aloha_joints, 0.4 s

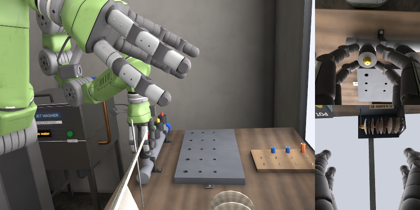R joints 30 -5 58 97 67 -122 -62, 568 -362 367, 82 0 -57, 0 100 0, 126, tips 18 -74 147, 18 74 147, -18 74 147, -18 -74 147. L joints -29 -25 62 77 117 152 57, 391 26 78, 0 0 -100, -1 100 0, 29, tips 18 22 146, 18 -22 147, -18 -22 147, -18 22 147. Torso joints 720. Base. Camera 612 -675 409, -22 94 -26, 97 20 -10
[-0.505, -0.430, 1.075, 1.348, 2.038, 2.645, 0.986, 0.23, 0.018, 0.022, 0.146, 0.018, -0.022, 0.147, -0.018, -0.022, 0.147, -0.018, 0.022, 0.147, 0.528, -0.082, 1.012, 1.697, 1.164, -2.131, -1.090, 1.00, 0.018, -0.074, 0.147, 0.018, 0.074, 0.147, -0.018, 0.074, 0.147, -0.018, -0.074, 0.147, 0.720, 0.000, 0.000, 0.000]

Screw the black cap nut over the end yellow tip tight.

[-0.503, -0.422, 1.065, 1.353, 2.025, 2.662, 1.941, 0.23, 0.018, 0.022, 0.146, 0.018, -0.022, 0.147, -0.018, -0.022, 0.147, -0.018, 0.022, 0.147, 0.528, -0.082, 1.012, 1.697, 1.164, -2.132, -1.090, 1.00, 0.018, -0.074, 0.147, 0.018, 0.074, 0.147, -0.018, 0.074, 0.147, -0.018, -0.074, 0.147, 0.719, 0.000, 0.000, 0.000]
